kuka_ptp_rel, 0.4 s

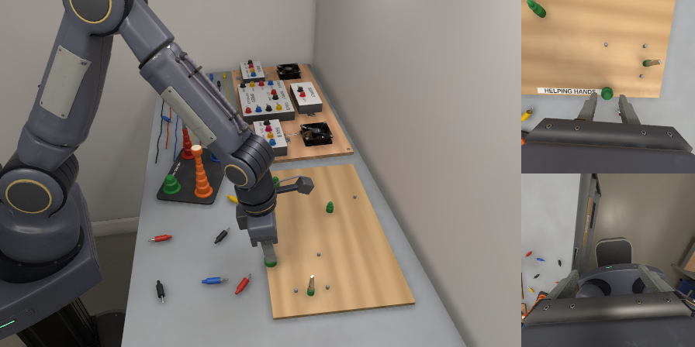R joints -61 23 -9 87 -9 87 55, 304 54 324, 0 0 -100, 0 -100 0, 110. L joints 72 15 18 109 -31 36 33, 265 555 62, 5 13 -99, 92 -40 0, 40. Torso joints 533. Base. Camera 710 338 671, -70 32 -64, 44 90 -3

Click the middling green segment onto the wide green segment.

L: PTP_REL {A1 0.18, A2 -0.06, A3 -0.01, A4 0.05, A5 0.13, A6 -0.07, A7 -0.26}
